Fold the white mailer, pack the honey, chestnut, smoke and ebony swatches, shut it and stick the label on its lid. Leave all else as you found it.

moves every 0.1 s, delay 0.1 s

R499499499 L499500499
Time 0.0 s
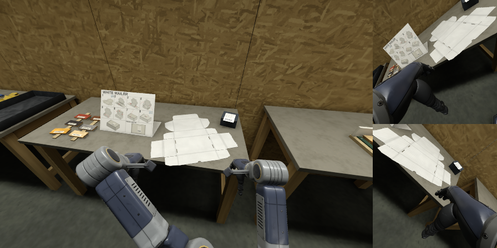C535 R553630336500600500498500600096t515488623i521606624m504606625r487607622l472604602e553632256 L456612326500600500502500400096t515512623i521394624m504394625r487393622l472396602e504602264 E499536

E500509
E501529
L500499499 E502547
R500500499 E503549
E502533
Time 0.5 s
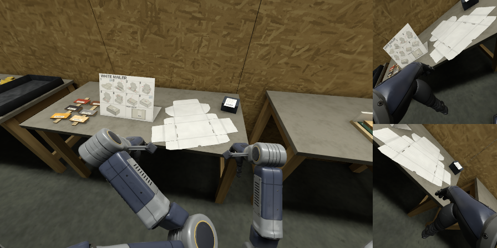C543 R554627338500600500498500600096t515488623i521606624m504606625r487607622l472604602e553630258 L456609329500600500502500400096t515512623i521394624m504394625r487393622l472396602e505599266 E500543

hold
hold
hold
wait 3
B501500499
B507502497
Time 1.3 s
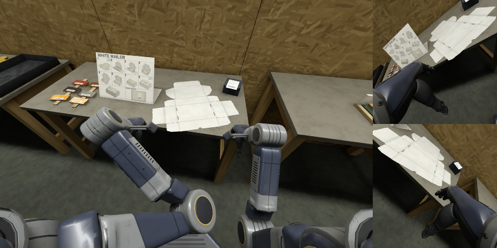C548 R555625339500600500499500600096t515488623i521606624m504606625r487607622l472604602e553628259 L457607330500600500501500400096t515512623i521394624m504394625r487393622l472396602e505597267 E500548

B518506492
B529509487
B539512482
B546514479
B551516477
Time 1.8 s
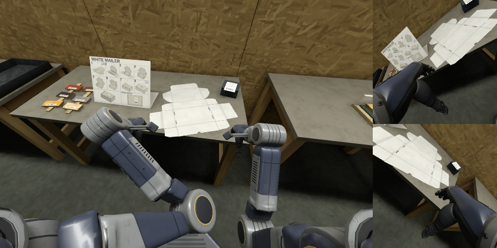C547 R554625340500600500499500600096t515488623i521606624m504606625r487607622l472604602e553628260 L457607331500600500501500400096t515512623i521394624m504394625r487393622l472396602e505598269 E500548

B553516476
B553516476
B550515477
B546514479
B539512482
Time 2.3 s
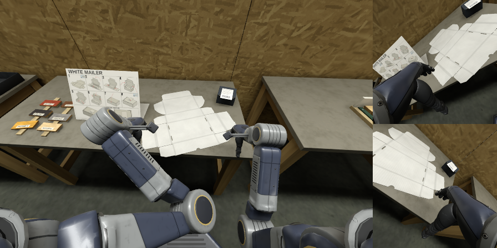C548 R555625339500600500499500600096t515488623i521606624m504606625r487607622l472604602e554628258 L457607330500600499501499400096t515512623i521394624m504394625r487393622l472396602e505597267 E500548

B531509486
B521506490
B510503495
hold
R500498497
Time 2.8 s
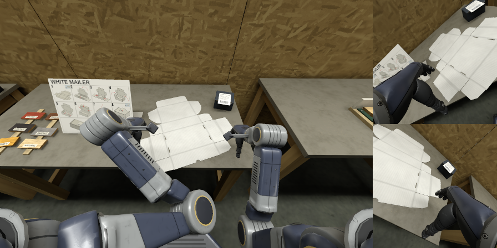C548 R555625338500600499499501600096t515488623i521606624m504606625r487607622l472604602e554628257 L457607329500600499501499400096t515512623i521394624m504394625r487393622l472396602e505597266 E500548

hold
hold
hold
hold
hold
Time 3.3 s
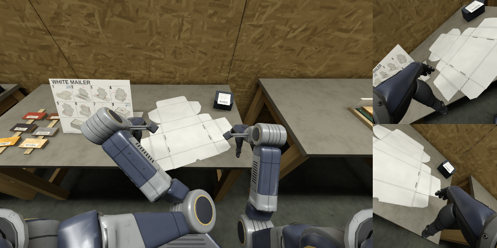C548 R555625339500600500499500600096t515488623i521606624m504606625r487607622l472604602e553628259 L457607331500600499501499400096t515512623i521394624m504394625r487393622l472396602e505597267 E500548

hold
hold
hold
L499499500
L499497501501500499500
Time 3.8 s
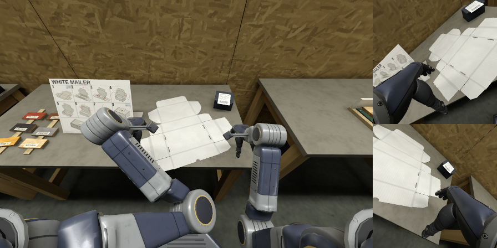C548 R555625339500600500499500600096t515488623i521606624m504606625r487607622l472604602e553628259 L457607330500600500501500400096t515512623i521394624m504394625r487393622l472396602e505597267 E500548

L500494504503499499500e497501504
L500491507504498498500e495503505
L499488510505498497500e494502509
L499484512507498496500e492502511
L500481514508498496500e490503513
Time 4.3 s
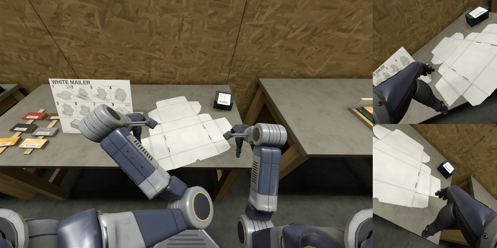C548 R555625339500600500499500600096t515488623i521606624m504606625r487607622l472604602e553628259 L457603334503600505503505400096t515512623i521394624m504394625r487393622l472396602e503598270 E500548

L500478516509498495500e488503515
L500475517509498495500e486504516
L500473517510499494500e484504517
L501471517511499494500e482505517
L502469516510499494500e479505519
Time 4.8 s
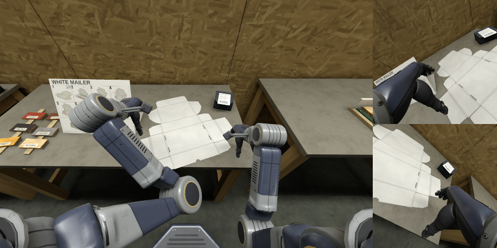C548 R555625339500600500499500600096t515488623i521606624m504606625r487607622l472604602e553628259 L457590344511597522508521403096t515512623i521394624m504394625r487393622l472396602e496600278 E500548

L503468514510501494500e476505519
L504469513510502493500e473506518
L506472511508502493500e470506517
L508475508506503494500e468506517
L509478506505504495500e466506515
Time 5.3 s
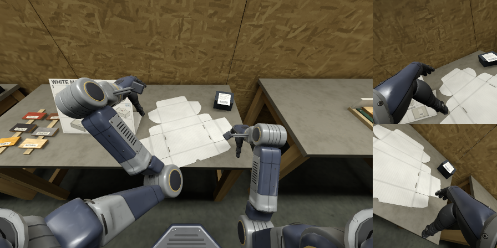C548 R555625339500600500499500600096t515488623i521606624m504606625r487607622l472604602e553628259 L460573353523589539510537408096t515512623i521394624m504394625r487393622l472396602e482603289 E500548

L509483504503504495500e464506513
L509489501500504496500e462505510
L507494497499503497500e461505508
L505496495498501499500e462504506
L503498492498498501500e463502504
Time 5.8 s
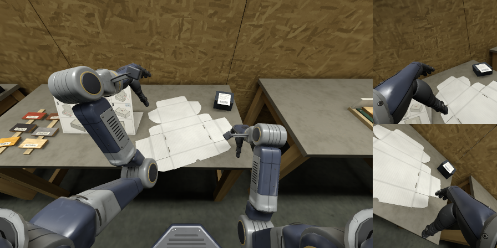C548 R555625339500600500499500600096t515488623i521606624m504606625r487607622l472604602e553628259 L466565355532586540507540408096t515512623i521394624m504394625r487393622l472396602e462605295 E500548

L500498490500495503500e464501501
L497497488502493505500e466500501
L495495486505492506500e468498500
L494493484507491507500e470498499
L493493482509490508500e471496498
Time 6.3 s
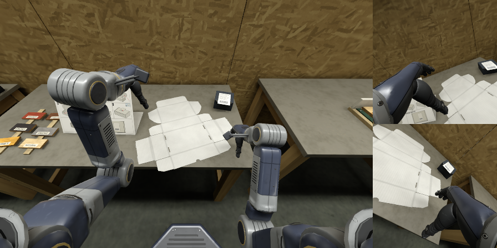C548 R555625339500600500499500600096t515488623i521606624m504606625r487607622l472604602e554628259 L465564350521587544513542410096t515512623i521394624m504394625r487393622l472396602e442605296 E500548

L494494481510491507500e471496497
L496496481510492506500e471495496
L498497481510494506500e471493495
L500498483510497505500e471492494
L504499487509499505500e472490495
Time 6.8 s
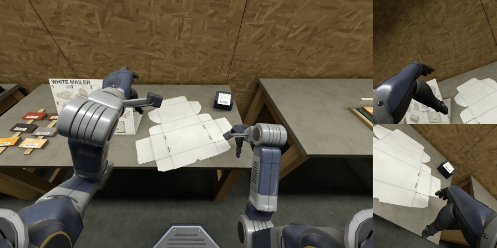C548 R555625339500600500499500600096t515488623i521606624m504606625r487607622l472604602e554628259 L461561341501579562521560423096t515512623i521394624m504394625r487393622l472396602e426603294 E500548

L509499492508502505500e472486496
L515500499507506506500e470483496
L520505504505509507500e470479496
L523511509503511507500e470476495
L523517513500512506500e470473494
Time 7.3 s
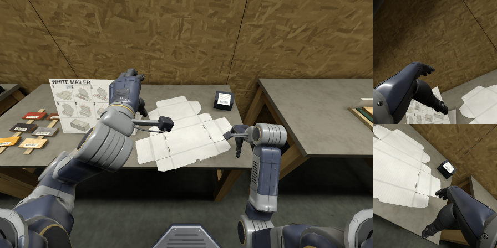C548 R555625339500600500499500600096t515488623i521606624m504606625r487607622l472604602e554628259 L467561340497568573508573432096t515512623i521394624m504394625r487393622l472396602e410594292 E500548

L519525514497511506500e471471493
L514532514494510505500e473470491
L508536513491509504500e475469490
L501539512490507503500e477469489
L494540510489505502500e479472487
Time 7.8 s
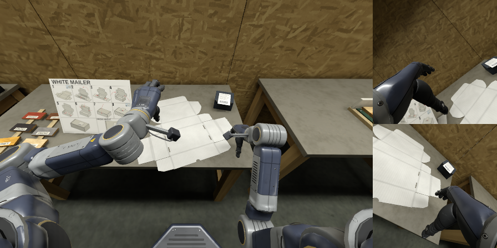C548 R555625339500600500499500600096t515488623i521606624m504606625r487607622l472604602e554628259 L476577347504574567487567427096t515512623i521394624m504394625r487393622l472396602e395578288 E500548

L488539507489503501500e484474487
L484536504489501500500e485476487
L482533502489500500500e488478488
L481529501490499499500e489480488
L481525500492498499500e492483490
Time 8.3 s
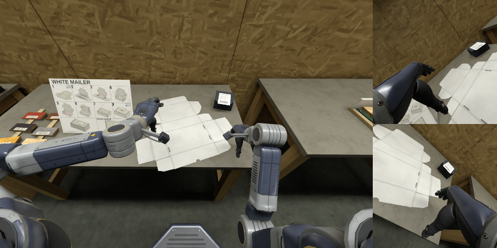C548 R555625339500600500499500600096t515488623i521606624m504606625r487607622l472604602e554628259 L469599351505586550482550415096t515512623i521394624m504394625r487393622l472396602e386564281 E500548

L482521499493497499500e495485493
L485517499494498499500e496487494
L488512498495498499500e497491495
L491508498497498500500e498494497
L495504499498499500500e500495500
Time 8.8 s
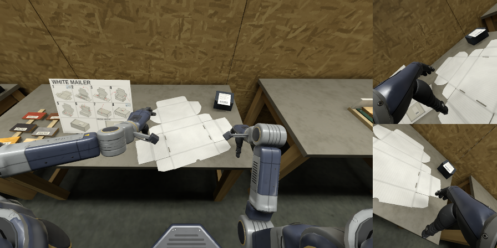C548 R555625339500600500499500600096t515488623i521606624m504606625r487607622l472604602e554628259 L460610350506592539487539409096t515512623i521394624m504394625r487393622l472396602e382556276 E500548

L499501499499500500500
hold
hold
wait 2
L501499498
hold
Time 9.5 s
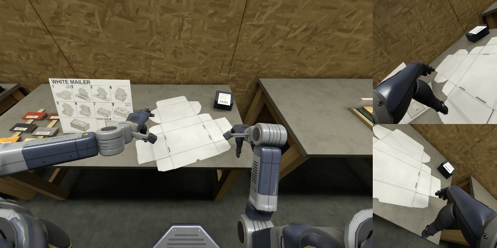C548 R555625339500600500499500600096t515488623i521606624m504606625r487607622l472604602e554628259 L459611350505593537487537408096t515512623i521394624m504394625r487393622l472396602e382555275 E500548

hold
R497497513503493502500t500503501i500497501m500497500r500497500l500498501 L493505519504506499500t500497501i500503501m500503500r500503500l500502501
R494495528506486504500t500511501i500489501m500488500r500488500l500491504 L485512540507511498500t500489501i500511501m500512500r500512500l500509504e496512491
R494495534508484504500t500512501i500489501m500488500r500488500 L481517546507511499500t500488501i500511501m500512500r500512500e499514497
R494495534508484504500t500512500i500488500m500488500r500489500 L482519545506509499500t500488500i500512500m500512500r500512500e503517504
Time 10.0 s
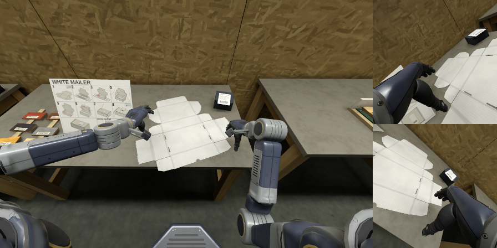C548 R553624348496600505485494599088t515495625i521597626m504599625r488599622l472598605e554627263 L455615362511590542479543412088t515505625i521403626m504401625r488401622l472401605e381557274 E500548

R494495532508484504500t500504500i500499500m500499500r500495500l501496502 L483522543504506499500t500496500i500501500m500501500r500505500l501504502e508518512
R494494532508485504500t500515501i500493501m500496500r500496500l501496502 L485523539t500485501i500507501m500504500r500504500l501504502e512519517
R494495532508485504500t500504500i500499500m500499500 L491514523t500496500i500501500m500501500e508515510
R494495532508484505500t500512500i500494500m500496500l500498501 L498504506t500488500i500506500m500504500l500502501e503507503
R494494531508484505500t500495499i500501499m500498500 Lt500505499i500499499m500502500
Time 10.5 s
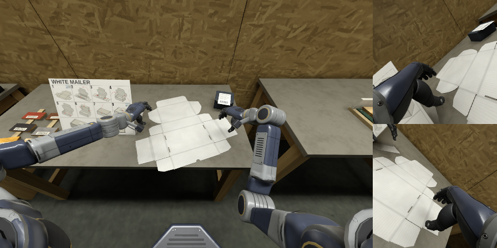C548 R548621367485598516457479588066t515509625i521589626m504591625r488590622l473592608e556622274 L447625380515588544473547416066t515491625i521411626m504409625r488410622l473408608e385565278 E500548

R494494532508484504500
R495495533508484504500 L500499500i500498500
R494495533508485504500
R494496533508485504500
R494497533508485504500 Lt500501500
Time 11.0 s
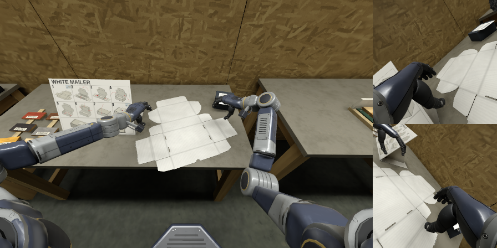C548 R543619386471593523435463566069t515505624i521590625m504589625r488590622l472592608e560613289 L447625380514588545473547416069t515495624i521410626m504411625r488410622l472408608e385566278 E500548

R494499530506487503500
R493502528505490502500
R493504527504492502500
R494507524503495502500
R494510520
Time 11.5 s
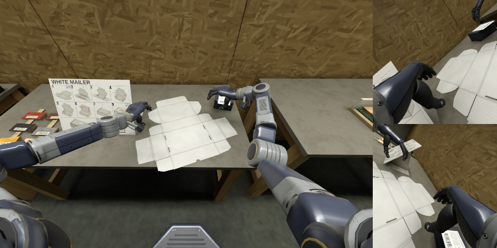C548 R539619403460589524425454547070t515505624i521590625m504589625r488590622l472592608e564594305 L447625380514588545473547416070t515496624i521410626m504411625r488410622l472408608e385566278 E500548

R495510513
R497506505
hold
R499500497
hold
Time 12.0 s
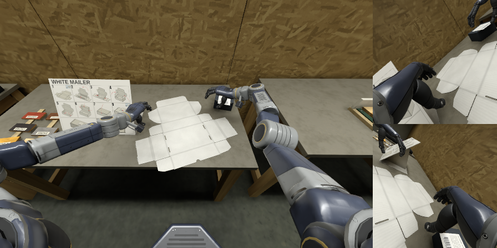C548 R537623409460588525425453547070t515505624i521590625m504589625r488590622l472592608e566579312 L447625380514588545473547416070t515496624i521410626m504411625r488410622l472408608e385566278 E500548

hold
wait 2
R500500497 L500500498
R500505497e501502501 L500505498e501505502
R501512497e500512501 L501513499e501513503
R500519497e500517501 L501520500e502520503
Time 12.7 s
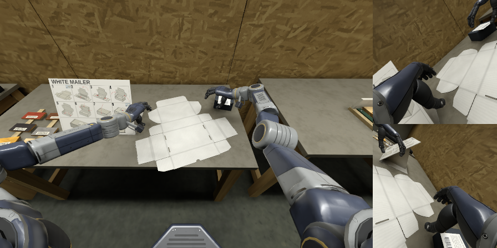C548 R537623409460588525425453547070t515505624i521590625m504589625r488590622l472592608e566579312 L447625380514588545473547416070t515496624i521410626m504411625r488410622l472408608e385566278 E500548

R500521498e501517501 L500522500e502523502
R500520498e501517501 L500520499e501522501
R500514497e500519500 L500515498e501516502
R500506497e500510500 L501507498e501507503
Le501502502
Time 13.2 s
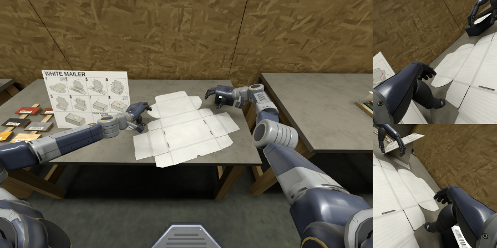C548 R537623409460588525425453547070t515505624i521590625m504589625r488590622l472592608e566579312 L447625380514588545473547416070t515496624i521410626m504411625r488410622l472408608e385566278 E500548

R500498497
L500499499
hold
R500500497 L500500499
R500504500500505499500 L501508499500498500500
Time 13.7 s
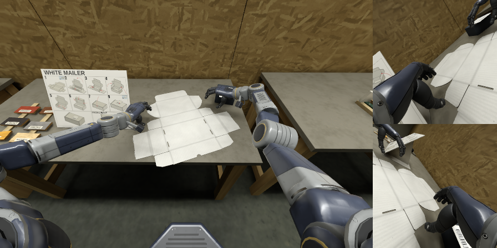C548 R537623409460588525425453547070t515505624i521590625m504589625r488590622l472592608e566579312 L447625380514588545473547416070t515496624i521410626m504411625r488410622l472408608e385566278 E500548

R500509504500512499500 L501518499500496500500
R498514506499515499500 L501519499
R499514507499515499500 L500514499
R500514504500511500500 L500508498
R500516501500506500500
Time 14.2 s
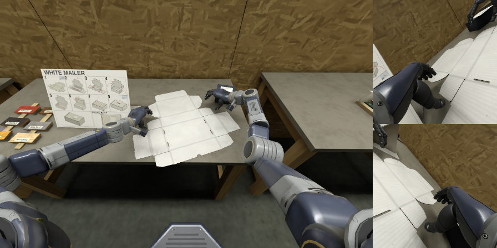C548 R537629413468589532437455563070t515505624i521590625m504589625r488590622l472592608e561592307 L447633380513588545476547415070t515496624i521410626m504411625r488410622l472408608e386575277 E500548

R501511500
hold
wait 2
R500499498
hold
R500499497
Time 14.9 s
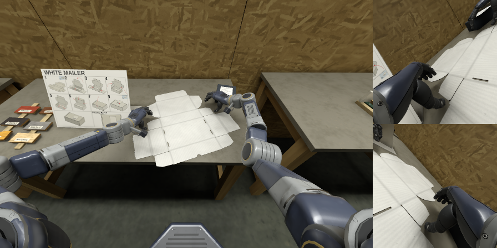C548 R537633413469589533439455565070t515505624i521590625m504589625r488590622l472592608e560594306 L447633379513588545476547415070t515496624i521410626m504411625r488410622l472408608e386576276 E500548

R500498496
hold
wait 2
L500500499
R501500499 L500501499
R502500495501501500500 L501502500
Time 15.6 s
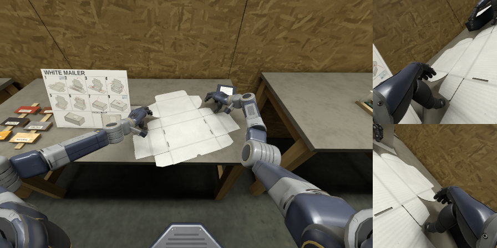C548 R537633413469589533439455565070t515505624i521590625m504589625r488590622l472592608e559595305 L447633379513588545476547415070t515496624i521410626m504411625r488410622l472408608e386576276 E500548

R505500485501503500500 L503502500500502500500
R508501477500504500500 L504503500500503501500
R509501474500505500500 L505502500500503501500
R509501475500505500500t500499500 L505502501500503500500
R508502475499504501500t500498500 L505502501500503499500t502501501
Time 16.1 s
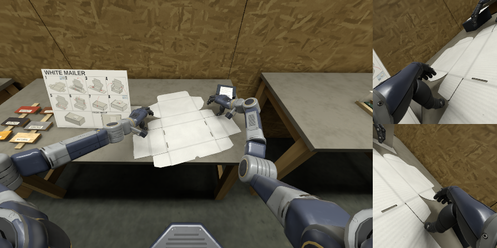C548 R540633405471589536443454568069t515506624i521590625m504589625r488590622l472592608e558607296 L449634380514589544473546416069t513495624i521410626m504411625r488410622l472408608e387574278 E500548

R509502475500504501500 L505502501500504500500t503501501
R510502475500505500500t501496500 L506502500501504500500
R510502475499505500500 L506502500501503499500t504501500
R509502475499504500500t501495500 L505502501500503499500
R510502476500505500500t501494500 L505502501500504500500t504502500
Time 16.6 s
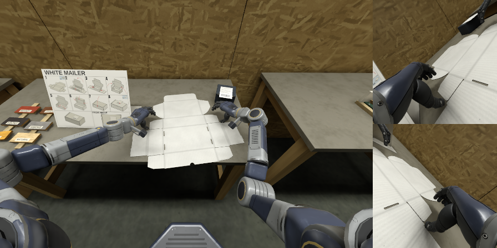C548 R545634391474589538450454573068t515507624i521590625m504589625r488590622l472592608e557618282 L451634381517589543467546418069t513495625i521410626m504411625r488410622l472408608e387572280 E500548

R510502476500505500500 L505501500501503500500t504502500
R508502479500504500500t500494500 L506501500501503499500t504502500
R505502488
hold
hold
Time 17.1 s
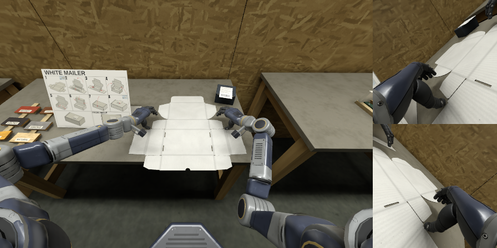C548 R550634381478589540455454577070t515505625i521590625m504589625r488590622l472592608e556624272 L453634381519589542463546419070t516495625i521410626m504411625r488410622l472408608e388571282 E500548

R501490502t500492499i500503500m500503500r500503500l500503499 L501490501t501499500i500501500m500503500r500502500l500504501
R500478503499499500500t500482498i500511500m500512500r500510500l500509496 L502478501t500490500i500509500m500505500r500510500l500507501
R495471499499495499500t500483498i500513500m500517500r500514500l500510496 L504470491t498490500i500510500m500505500r500505500
R490474492498491496500t500491499l500508496 L508470477t498496500i500503500m500505500r500505500l500505500
R485485488496488494500t500499500i500505499r500507500l500505497 L511479464t499497500i500503500m500505500r500503500l500503500
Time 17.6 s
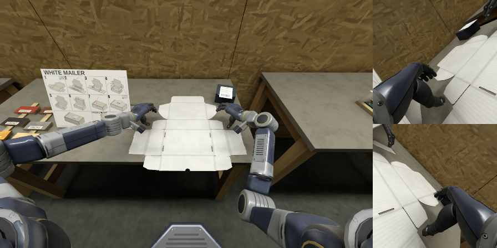C548 R548626381477590538452456576096t515489623i521601625m504600626r487600622l472599605e556622275 L454626380520589542463546420057t516489625i521418626m504415625r488417622l473415609e386564281 E500548

R482496487495486494500 L514490457t500499500m500501500
R481502487495485494500 L516496455t500491499i500506499m500501499e490510479
R480504487495484493500 L516498454t500498500i500501500m500501500e492510480
R480503487495484493500 L516498454500500501500t500492499i500504499m500505499e494512481
R481503487495485493500 L518498454t500503500i500498500m500502500e496515483
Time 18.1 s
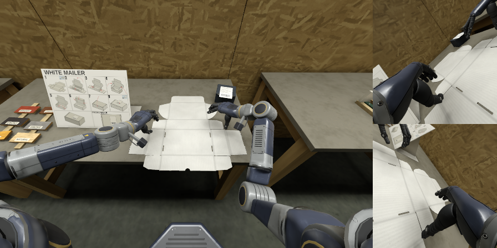C548 R539623374480595524429469563096t515488623i521605624m504607625r487607622l473601604e558619281 L461620357520588543463547420047t515482624i521422625m504419625r488420622l472418609e380564270 E500548

R481503486495485493500l499503498 L521502456500500500500e499520487
R480503486495485494500 L523506459e504526491
R480503487495484494500 L527511462500500500500e508532496
R480503487495484493500 L530515465e514537501
R481504486495485493500 L532517467e518539503
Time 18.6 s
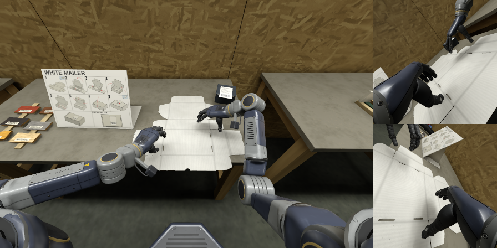C548 R528626366488599510410485540096t515488623i521605624m504607625r487607622l473601604e557615287 L473622334519588543464547420049t515485624i521421625m504421625r488420622l472418609e381578263 E500548

R481505486495486493500 L532517467e521539502
R484512488496488494500 L532517467e524538502
R488519491497490496500 L530515469e524533502
R493523495 L518509481
R498523498499499500500 L506503493
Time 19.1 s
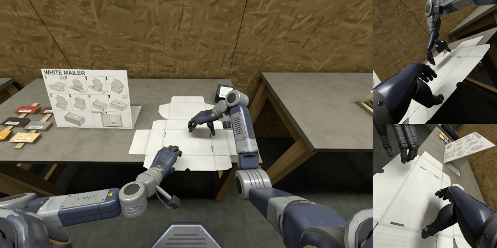C548 R519632359499600500401499517096t515488623i521605624m504607625r487607622l473601604e555613290 L491631317519588543464548420049t515485624i521421625m504421625r488420622l472418609e393599263 E500548

R500514499
hold
hold
hold
hold
L500500500
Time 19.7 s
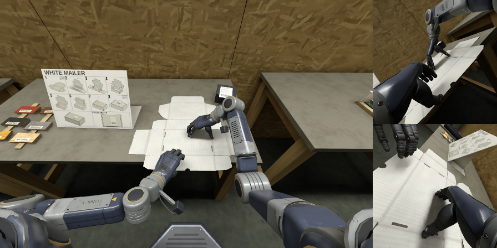C548 R518638359499600499401499516096t515488623i521605624m504607625r487607622l473601604e555614288 L492632315519588543464547420049t515485624i521421625m504421625r488420622l472418609e394600263 E500548

L499501500
hold
Rm499500500
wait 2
R501502499
R501505499
R500507499m500499500
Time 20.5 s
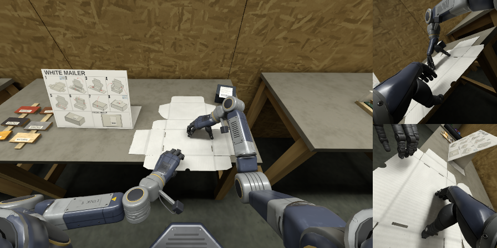C548 R518638359499600500401499516096t515488623i521605624m504607625r487607622l473601604e555614288 L492632316519588543464547420049t515485624i521421625m504421625r488420622l472418609e394600263 E500548

R500509499
R501512499
R501514499m499499502
R501516499
R501517499t499502501 L501500501
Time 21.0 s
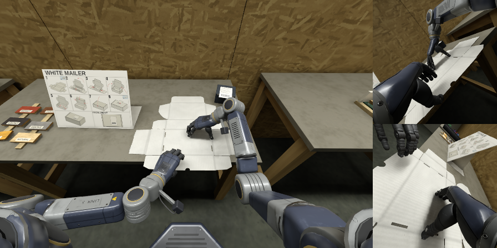C547 R518639360497600501401497516096t516486622i521605624m505606624r487607622l473601604e555615289 L492632316519588543464547420049t515485624i521421625m504421625r488420622l472418609e394600264 E500548

Rt499503501
Rm498500503
Rt499504501
Rm497500503
hold
R501519499t499505502m497500502 L500509504t500502500i500499500m500499500r500499500l500499500
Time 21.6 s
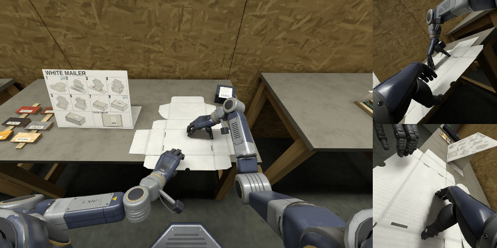C547 R518639360496600502401496516096t516486622i521605624m505606625r487607622l473601604e555615289 L492632316519588543464547420049t515485624i521421625m504421625r488420622l472418609e394600265 E500548

L500524509
L500520513
Rt498506502m496500502 L501497514
L501479514
Rm496501502 L500472516
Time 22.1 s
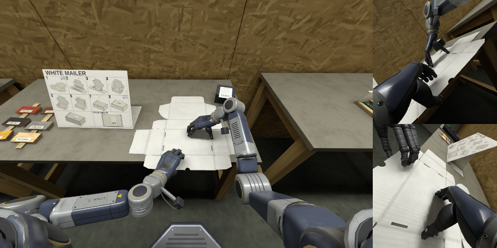C547 R518639360496600502401496516096t516486623i521605624m505606625r487607622l473601604e555615289 L492637321519588543464547420053t515488624i521420625m504420625r488419622l472417609e395601265 E500548

Rt499506502 L500472522498500501500t499494500
L501475527496500502500t499490500e502483530
L501481532493500503500t499486500e504476537
L502488537490500505500t499484500
Rm500499502 L502495540489500506500t499485500
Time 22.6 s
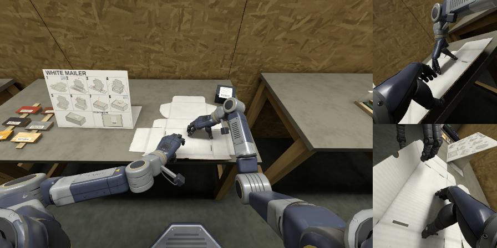C547 R518639361497600502401496516096t515488623i521605624m502607625r487607622l473601604e555615289 L492624332517591537462541417059t516494624i521420625m504420625r488419622l472417609e395593278 E500548

L502502540489500505500t499486499
Rm500498501 L502509536491500504500t499487499e511478525
Rt498504501m501498501 L501514530493500503500
L500512522496500502500
L500507512
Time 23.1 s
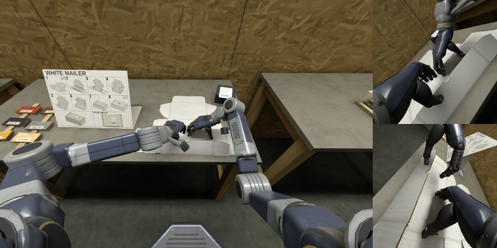C547 R518639361497600502401497517096t516488623i521605624m503607625r487607622l473601604e555615289 L493626349509598518459520411050t515485624i521420625m504420625r488419622l472417609e401581294 E500548

Lt499493500
Lt499494500
Rt497505501m501497502 L499497494503500499500
L499489477507500497500
R501519497 L498489464510500496500t499497499e486519475
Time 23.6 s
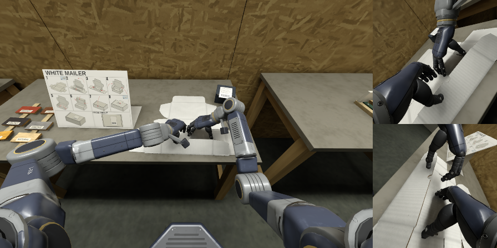C547 R518639361497600502402497517096t516487623i521605624m504607625r487607622l473601604e555615289 L493627349509598519459521411048t515483625i521420625m504420625r488419622l472417609e401581294 E500548

L498496458512500495500e486526467
L493496460511500495500t500501500e485523462
Rt496506502 L484488465506499497500t500504500e480508464
L472488473501498499500t501506500e472490465
Rm501496503 L459496483499498500500t501505500e466476456
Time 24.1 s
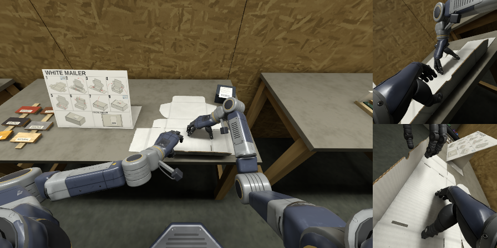C547 R518639361497600502402497517096t516487623i521605624m504607625r487607622l473602604e555615289 L489621329516592537462540416046t514481624i521420625m504420625r488419622l472417609e393591276 E500548

L452501488497497501500e465467449
Rt496506501 L450502489496496501500e469461445
L450502490497497501500e478457443
L451502490497497502500e485455444
L462502492497497501500e493463457
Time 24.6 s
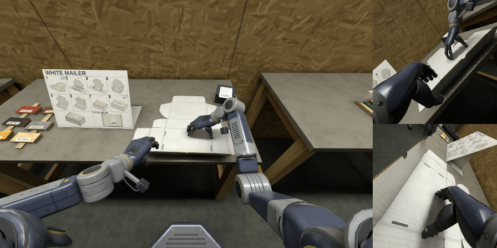C547 R518638361497600502402496517096t515487623i521605624m504607625r487607622l473602604e555615289 L463620321513593534467537413051t515486624i521420625m504420625r488419622l472417609e377573247 E500548

Rt496507502 L483501497
Rm501495502
Rt497507501
hold
hold
